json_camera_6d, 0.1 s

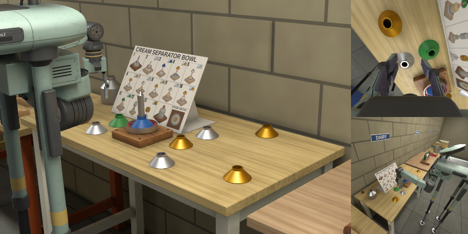R -301 -83 1985, 3 95 30, 95 -12 29, 58. Base. Camera 645, -3 -95 -31
{"arm": {"position": [-0.301, -0.083, 1.985], "rotation": [-0.312, -0.276, 0.909, 0.950, -0.120, 0.289], "gripper": 0.058}, "base": [0.000, 0.000, 0.000]}

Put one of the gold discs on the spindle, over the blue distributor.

{"arm": {"position": [-0.341, -0.071, 2.020], "rotation": [-0.312, -0.282, 0.907, 0.950, -0.121, 0.288], "gripper": 0.058}, "base": [0.000, 0.000, 0.000]}
